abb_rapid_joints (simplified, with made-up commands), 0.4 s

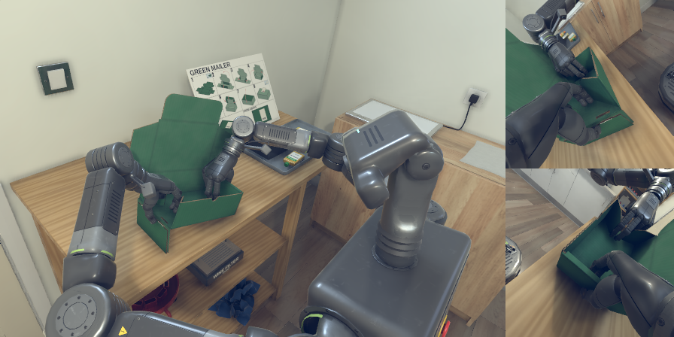R joints 95 36 -81 71 126 -75 -65, 557 -113 879, -5 15 -99, -10 98 15, 8, tips 16 33 124, 23 55 124, 5 56 123, -10 44 56, -22 42 51. L joints 93 29 -63 74 104 -86 -44, 558 87 936, -1 2 -100, 0 100 2, 49, tips 15 -21 124, 23 -84 124, 6 -85 123, -10 -40 62, -21 -40 56. Torso joints 182. Base. Camera 10 451 1531, 50 -66 -56, -75 -65 9
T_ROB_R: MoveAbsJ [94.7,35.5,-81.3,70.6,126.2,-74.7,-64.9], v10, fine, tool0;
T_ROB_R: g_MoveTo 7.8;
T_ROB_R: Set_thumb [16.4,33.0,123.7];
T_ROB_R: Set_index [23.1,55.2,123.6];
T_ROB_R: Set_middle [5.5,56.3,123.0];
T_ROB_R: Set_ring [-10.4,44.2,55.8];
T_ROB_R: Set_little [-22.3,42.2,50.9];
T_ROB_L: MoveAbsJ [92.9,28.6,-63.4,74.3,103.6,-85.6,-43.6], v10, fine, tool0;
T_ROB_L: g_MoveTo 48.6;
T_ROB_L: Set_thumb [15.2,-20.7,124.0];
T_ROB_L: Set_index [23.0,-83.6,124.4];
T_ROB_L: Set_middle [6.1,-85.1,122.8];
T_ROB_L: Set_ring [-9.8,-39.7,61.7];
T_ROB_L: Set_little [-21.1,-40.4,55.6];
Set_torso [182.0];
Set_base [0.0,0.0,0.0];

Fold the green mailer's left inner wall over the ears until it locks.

T_ROB_R: MoveAbsJ [94.8,35.8,-81.1,71.1,126.0,-74.7,-64.7], v10, fine, tool0;
T_ROB_R: g_MoveTo 0.3;
T_ROB_R: Set_thumb [17.7,42.1,121.3];
T_ROB_R: Set_index [22.1,52.5,122.6];
T_ROB_R: Set_middle [5.5,55.3,123.0];
T_ROB_R: Set_ring [-10.2,42.8,56.4];
T_ROB_R: Set_little [-21.9,42.2,50.9];
T_ROB_L: MoveAbsJ [92.5,28.8,-62.5,75.0,103.2,-85.6,-43.3], v10, fine, tool0;
T_ROB_L: g_MoveTo 10.0;
T_ROB_L: Set_thumb [18.7,-60.7,108.9];
T_ROB_L: Set_index [22.0,-55.5,120.4];
T_ROB_L: Set_middle [5.5,-59.4,119.7];
T_ROB_L: Set_ring [-9.8,-39.7,58.7];
T_ROB_L: Set_little [-21.1,-40.5,53.0];
Set_torso [180.9];
Set_base [-0.3,-0.1,0.0];
